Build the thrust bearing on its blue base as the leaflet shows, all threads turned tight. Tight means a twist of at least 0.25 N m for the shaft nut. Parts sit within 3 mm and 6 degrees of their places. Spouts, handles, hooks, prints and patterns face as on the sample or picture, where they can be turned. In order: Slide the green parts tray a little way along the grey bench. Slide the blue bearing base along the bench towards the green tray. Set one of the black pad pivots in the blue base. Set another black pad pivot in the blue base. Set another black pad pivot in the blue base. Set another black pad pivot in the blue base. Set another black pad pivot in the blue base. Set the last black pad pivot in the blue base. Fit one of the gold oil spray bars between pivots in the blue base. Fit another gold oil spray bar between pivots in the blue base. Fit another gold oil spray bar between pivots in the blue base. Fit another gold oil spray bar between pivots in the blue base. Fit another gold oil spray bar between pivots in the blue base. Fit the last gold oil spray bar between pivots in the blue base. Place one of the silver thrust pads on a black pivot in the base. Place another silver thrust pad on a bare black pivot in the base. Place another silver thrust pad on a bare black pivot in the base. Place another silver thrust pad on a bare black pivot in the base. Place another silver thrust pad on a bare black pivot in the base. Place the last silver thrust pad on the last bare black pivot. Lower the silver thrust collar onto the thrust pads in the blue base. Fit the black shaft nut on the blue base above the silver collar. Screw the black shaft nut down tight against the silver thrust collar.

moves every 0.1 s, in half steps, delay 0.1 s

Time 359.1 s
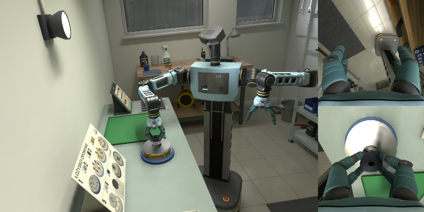C523 R485664527500600500400500499030t519478630i519524630m481524631r481477630e472613602 L627641515500600500409500543112t519566631i519434631m481434631r481566631e697599543

R501512503i502463480m502462480r502536481
R501512503i502463480m502462480r502536481
R501510503i502463480m502462480r502536481
R501506503i502463480m502462480r502536481
Ri502463480m502463480r502536481
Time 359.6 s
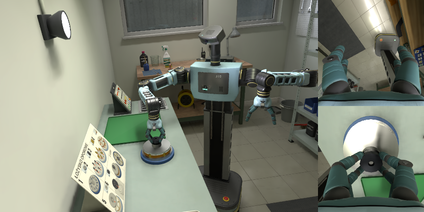C523 R485667527500600500400500499030t519477630i519524630m481524630r481477630e472614602 L627641515500600500409500543112t519566631i519434631m481434631r481566631e697599543

Ri502463480m502463480r502536481
Ri502463480m502463480r502536481
Ri502463480m502463480r502536481
Ri502463480m502463480r502536481
R499498502i502463480m502463480r502536481
Ri502463480m502463480r502536481
Ri502463480m502463480r502536481
Ri502463480m502463480r502536481
Ri502463480m502463480r502536481
Ri502463480m502463480r502536481
Ri502463480m502463480r502536481
Ri502463480m502463480r502536481
R501498503500510500500t498520493i503466483m503466483r503534484
R501500503500548500500t498517494i503470486m503470486r503529487
R502502501500588500500t498515496i503473489m503473489r503526490
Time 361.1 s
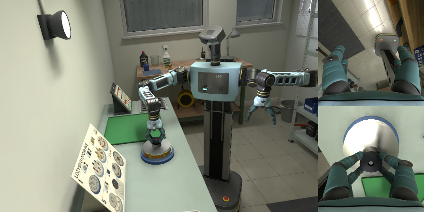C523 R485667527500600500400500502031t519477630i519524630m481524630r481477630e472614602 L627641515500600500409500543112t519566631i519434631m481434631r481566631e697599543

R502502501500616500500t499514496i503476490m503475490r503524491
R502502501500626500500t499513497i503477491m503477491r503522492
R502502501500628500500t499512497i503478492m503478492r503522492
R501502503502630501500i503479492m503478492r503521493
R501502503502630501500i503480493m503479493r503520493
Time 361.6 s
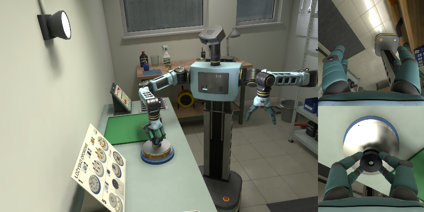C523 R485667527500600500436501577032t519476631i519524630m481524630r481476631e472615602 L627641515500600500409500543112t519566631i519434631m481434631r481566631e697599543

R502502501502630501500t499512497i503480493m503479493r503520493
R502502501500628500500i503480493m503480493r503520493
R502502501500628500500t499511497i503480493m503480493r503519493
R502502501500630500500i503481493m503480493r503519493
R502502501502630501500i503481493m503480493r503519493
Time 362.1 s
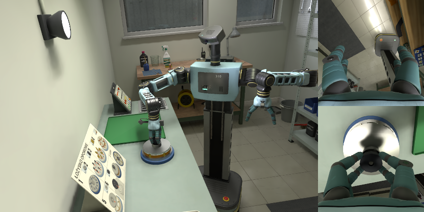C523 R485667527500600500528500596032t519476631i519524630m481525630r481476631e472617602 L627641515500600500409500543112t519566631i519434631m481434631r481566631e697599543

R502502501502630501500i503481493m503480493r503519493
R502502501500628500500i503480493m503480493r503520493
R502502501500628500500i503480493m503479493r503520493
R502502501500630500500t499512497i503480493m503479493r503520493
R502502501500630500500i503480493m503479493r503520493
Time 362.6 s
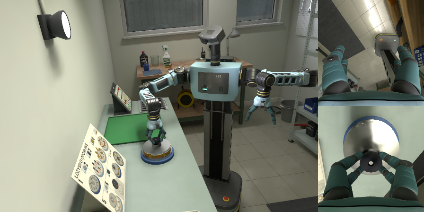C523 R485667527500600500595500532032t519476631i519524630m481524630r481476630e473619602 L627641515500600500409500543112t519566631i519434631m481434631r481566631e697599543

R502502501500630500500i503480493m503479493r503520493
R502502501500628500500i503480493m503479493r503520493
R502502501500630500500i503480493m503480493r503520493e502504497
R502502501498630499500i503480493m503480493r503520493
R502502501498620499500i503480493m503480493r503520493
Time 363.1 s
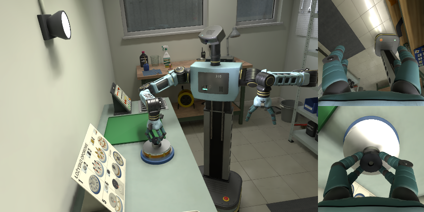C523 R485667527500600500580501440032t519476631i519524630m481524630r481476630e473620602 L627641515500600500409500543112t519566631i519434631m481434631r481566631e697599543

R502502501498582499500i503480493m503480493r503520493
Ri503480493m503480493r503520493
R502502501500512500500i503480493m503480493r503520493
Ri503480493m503480493r503520493
Ri503480493m503480493r503520493
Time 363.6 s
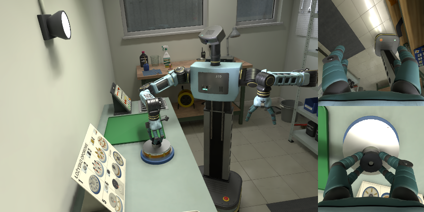C523 R485667527500600500544500410032t519476631i519524630m481524630r481476630e473621602 L627641515500600500409500543112t519566631i519434631m481434631r481566631e697599543

R501498503i503480493m503480493r503520493
Ri503480493m503480493r503520493
Ri503480493m503480493r503520493
Ri503480493m503480493r503520493
R501498503i503480493m503480493r503520493
Ri503480493m503480493r503520493
Ri503480493m503480493r503520493
Ri503480493m503480493r503520493
Rt499510497i503482494m503482494r503518494
R501500503t500505499i501492498m501492498r501508498
R502502501t500499500i500501500m500501500r500499500
R502504501500498500500t500497500i500503500m500503500r500497500
R502504501500496500500t500495500i500504500m500504500r500496500
R502502501500466500500t500493500i500507500m500507500r500494500
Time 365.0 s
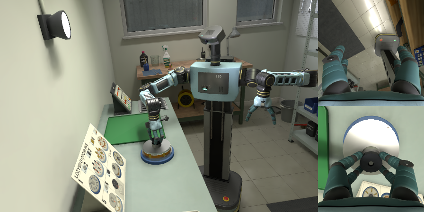C523 R485667527500600500545500411035t519474631i519526630m481526631r481474631e473621602 L627641515500600500409500543112t519566631i519434631m481434631r481566631e697599543

R502500501500426500500t500493500i500507500m500507500r500494500
R502498501500392500500t500496500i500504500m500504500
R501498503500376500500t500499500m500501500r500498500
R499498502498370499500
R499500502498370499500
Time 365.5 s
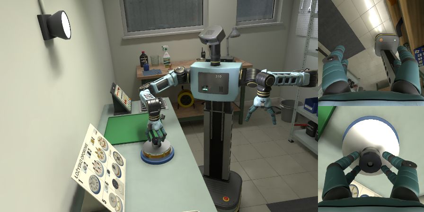C523 R485668527500600500584500446049t519467631i519533630m481533631r481468631e473620602 L627641515500600500409500543112t519566631i519434631m481434631r481566631e697599543

R499500502500370500500
R501500503500370500500
R501498503500370500500
R501498503500370500500
R501498503500370500500
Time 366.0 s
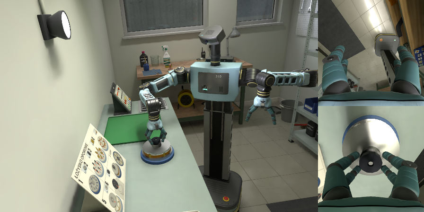C523 R485668527500600500592500540049t519468631i519533630m481533631r481468631e473619602 L627641515500600500409500543112t519566631i519434631m481434631r481566631e697599543

R501500503500370500500
R501498503500370500500
R501498503500370500500
R501498503500370500500
R499500502498370499500
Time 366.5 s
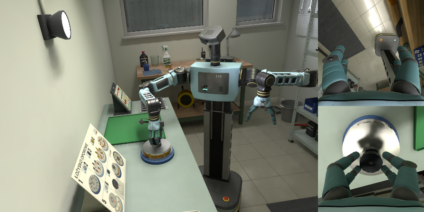C523 R485668527500600501518500598049t519468631i519533630m481533631r481468631e472617602 L627641515500600500409500543112t519566631i519434631m481434631r481566631e697599543

R499500502498370499500
R499500502498370499500
R501498503500370500500
R501498503500370500500
R501498503500370500500
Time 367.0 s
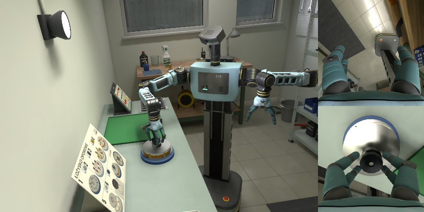C523 R485668527500600500428500570049t519468631i519533630m481533631r481468631e472616602 L627641515500600500409500543112t519566631i519434631m481434631r481566631e697599543

R501500503500370500500
R501500503500370500500
R501498503500370500500
R502498501500370500500
R502498501500370500500
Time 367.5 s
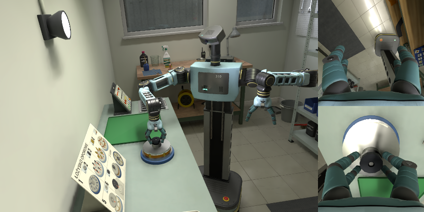C523 R485668527500600500402500480049t519468631i519533630m481533631r481468631e472615602 L627641515500600500409500543112t519566631i519434631m481434631r481566631e697599543

R502500501501370498500
R499500502501370498500
R499500502499370497500
R501498503498370499500
R501498503500400500500
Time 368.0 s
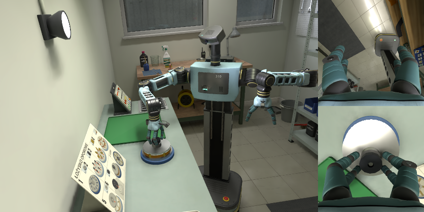C523 R485668527500600500462500407049t519468631i519533630m481533631r481468631e472614602 L627641515500600500409500543112t519566631i519434631m481434631r481566631e697599543

R501498503500442500500
hold
hold
hold
Rt500502500i500498500m500498500r500502500
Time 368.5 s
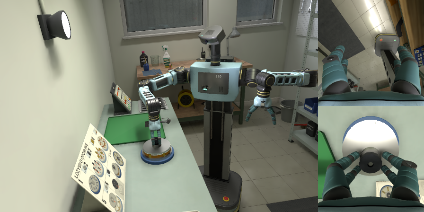C523 R485668527500600500506500400049t519468631i519532630m481533631r481468631e472614602 L627641515500600500409500543112t519566631i519434631m481434631r481566631e697599543

R501500503500502500500t500505500i500491500m500495500r500505500
Ri500496500
R501500503500510500500t500505500i500496500m500496500r500504500
R501498503500546500500t500505500i500496500m500496500r500504500
R501498503499586502500t500505500m500496500r500504500
R499498502499616502500t500499500m500501500r500499500
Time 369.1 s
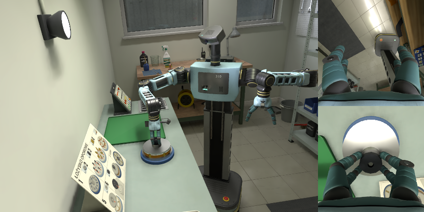C523 R485668527500600500491500400036t519474631i519526630m481528631r481473631e472614602 L627641515500600500409500543112t519566631i519434631m481434631r481566631e697599543

R502500501500628500500t500508498i500487497m500486497r500514497
R502500501500630500500t500518494i500473490m500472490r500528490e501498498
R501500503500630500500t500525490i500465484m500463484r500537483
R501498503500630500500t499521492i500468486m500467486r500534485
R501498503500632500500t499517494i500472488m500471488r500529488
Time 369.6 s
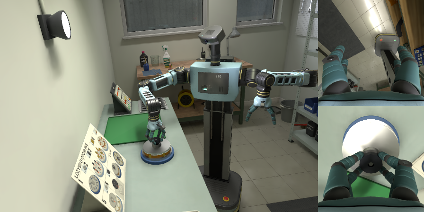C523 R485668527500600500414500449029t520478630i519523630m481524631r481475630e472614602 L627641515500600500409500543112t519566631i519434631m481434631r481566631e697599543

R502498501500632500500t499514495i500475490m500475490r500526490
R502498501499630502500t499513495i500477491m500477491r500524491
R502498501499630502500t499512496i500479492m500478492r500522492
R502498501499630502500m500479492
R502498501500632500500
